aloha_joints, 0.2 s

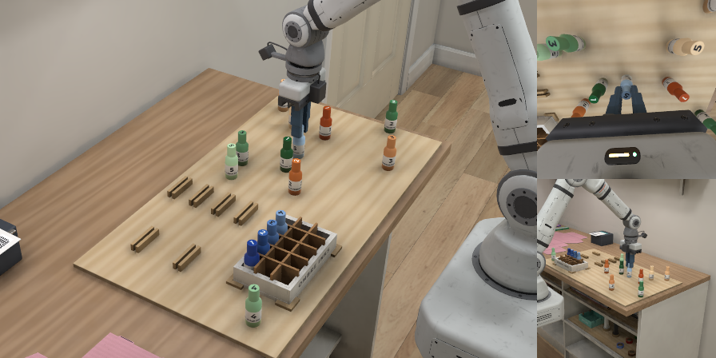R joints 9 25 107 0 48 -12, 558 -76 76, 0 0 -100, 5 -100 0, 16. Torso joints 405. Camera -103 1093 894, 43 -69 -58, -84 -55 3
[0.153, 0.441, 1.868, 0.003, 0.835, -0.201, 0.14, 0.405]

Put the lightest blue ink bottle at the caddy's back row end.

[0.153, 0.417, 1.856, 0.003, 0.871, -0.201, 0.00, 0.405]
